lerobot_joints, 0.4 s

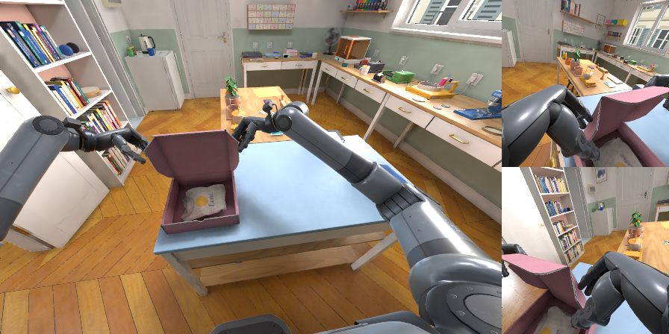R joints 47 47 -32 102 79 -54 49, 641 -35 240, -17 73 -66, 97 23 0, 36, tips 12 0 123, 24 54 126, 6 52 125, -13 49 120. L joints 31 59 -8 92 101 -67 23, 633 263 235, -14 -74 -66, -98 19 0, 36, tips 11 0 124, 24 -55 126, 6 -51 124, -13 -52 120. Torso joints 580. Base. Head -9 43. Camera 132 -12 580, 72 -11 -68, -15 -99 0
{"right_j1.pos": 46.7, "right_j2.pos": 47.0, "right_j3.pos": -32.1, "right_j4.pos": 101.8, "right_j5.pos": 78.7, "right_j6.pos": -53.9, "right_j7.pos": 49.5, "right_grip.pos": 38, "right_thumb_x.pos": 11.8, "right_thumb_y.pos": 0.0, "right_thumb_z.pos": 123.0, "right_index_x.pos": 24.1, "right_index_y.pos": 54.0, "right_index_z.pos": 125.7, "right_middle_x.pos": 5.6, "right_middle_y.pos": 51.7, "right_middle_z.pos": 124.6, "right_ring_x.pos": -12.8, "right_ring_y.pos": 49.0, "right_ring_z.pos": 120.5, "left_j1.pos": 31.5, "left_j2.pos": 59.3, "left_j3.pos": -8.1, "left_j4.pos": 91.8, "left_j5.pos": 100.6, "left_j6.pos": -67.0, "left_j7.pos": 22.9, "left_grip.pos": 38, "left_thumb_x.pos": 11.5, "left_thumb_y.pos": -0.3, "left_thumb_z.pos": 123.6, "left_index_x.pos": 24.2, "left_index_y.pos": -55.1, "left_index_z.pos": 125.9, "left_middle_x.pos": 5.6, "left_middle_y.pos": -51.0, "left_middle_z.pos": 124.2, "left_ring_x.pos": -13.1, "left_ring_y.pos": -52.3, "left_ring_z.pos": 120.1, "t1.pos": 580.1, "forward.pos": 0.0, "left.pos": 0.0, "turn_left.pos": 0.0, "pan.pos": -8.6, "tilt.pos": 43.0}

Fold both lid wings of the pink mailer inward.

{"right_j1.pos": 46.9, "right_j2.pos": 46.3, "right_j3.pos": -33.0, "right_j4.pos": 102.4, "right_j5.pos": 77.1, "right_j6.pos": -53.5, "right_j7.pos": 51.0, "right_grip.pos": 38, "right_thumb_x.pos": 11.9, "right_thumb_y.pos": 0.7, "right_thumb_z.pos": 122.6, "right_index_x.pos": 24.0, "right_index_y.pos": 53.9, "right_index_z.pos": 126.6, "right_middle_x.pos": 5.6, "right_middle_y.pos": 52.4, "right_middle_z.pos": 124.2, "right_ring_x.pos": -12.8, "right_ring_y.pos": 48.9, "right_ring_z.pos": 120.4, "left_j1.pos": 31.2, "left_j2.pos": 59.1, "left_j3.pos": -8.6, "left_j4.pos": 93.3, "left_j5.pos": 99.8, "left_j6.pos": -66.1, "left_j7.pos": 24.3, "left_grip.pos": 38, "left_thumb_x.pos": 11.3, "left_thumb_y.pos": -1.1, "left_thumb_z.pos": 123.5, "left_index_x.pos": 24.1, "left_index_y.pos": -55.5, "left_index_z.pos": 127.1, "left_middle_x.pos": 5.6, "left_middle_y.pos": -50.9, "left_middle_z.pos": 124.1, "left_ring_x.pos": -13.3, "left_ring_y.pos": -51.8, "left_ring_z.pos": 119.5, "t1.pos": 580.1, "forward.pos": 0.0, "left.pos": 0.0, "turn_left.pos": 0.0, "pan.pos": -8.7, "tilt.pos": 43.0}
